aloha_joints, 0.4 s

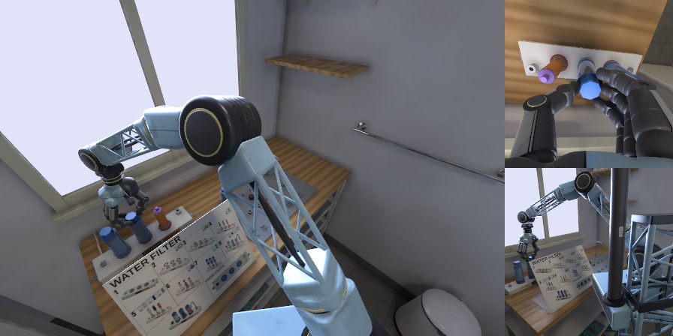R joints -34 41 28 81 -15 62 -70, 523 616 1020, -6 6 -100, -67 74 8, 34, tips 0 -27 176, 30 20 176, 0 30 179, -30 20 176. Torso joints 475. Base. Camera 25 195 1636, 76 -8 -64, -10 -99 0
[-0.598, 0.714, 0.480, 1.407, -0.259, 1.077, -1.219, 0.22, 0.000, -0.027, 0.176, 0.030, 0.020, 0.176, 0.000, 0.030, 0.179, -0.030, 0.020, 0.176, 0.475, 0.000, 0.000, 0.000]

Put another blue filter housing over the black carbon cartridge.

[-0.717, 0.656, 0.297, 1.460, -0.154, 0.988, -0.536, 0.13, 0.000, -0.019, 0.173, 0.030, 0.020, 0.177, 0.000, 0.014, 0.174, -0.030, 0.020, 0.176, 0.475, 0.000, 0.000, 0.000]
